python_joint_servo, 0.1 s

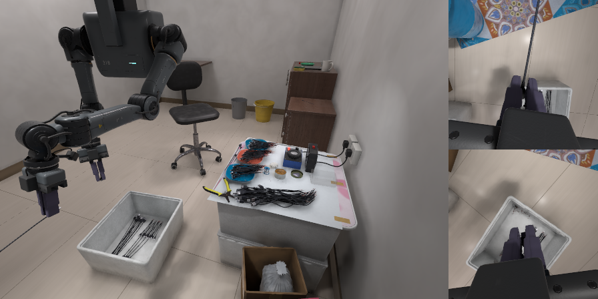R joints 9 -5 -31 95 -26 -84 16, 460 56 650, 28 21 -94, 67 -74 3, 8. L joints 44 -7 -8 56 -13 -86 13, 694 103 719, 24 -5 -97, -21 -98 0, 9. Torso joints 265. Base. Camera 1019 650 1144, -86 -15 -49, -17 98 -1
right.servo_j([0.165, -0.090, -0.538, 1.655, -0.462, -1.472, 0.278])
right.gripper.move(0.008)
left.servo_j([0.765, -0.123, -0.147, 0.980, -0.233, -1.499, 0.220])
left.gripper.move(0.009)
torso.move(0.265)
base.move(0.000, 0.000, 0.000)

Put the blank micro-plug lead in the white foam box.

right.servo_j([0.142, -0.079, -0.549, 1.707, -0.446, -1.503, 0.304])
right.gripper.move(0.000)
left.servo_j([0.694, -0.120, -0.155, 1.077, -0.239, -1.528, 0.229])
left.gripper.move(0.000)
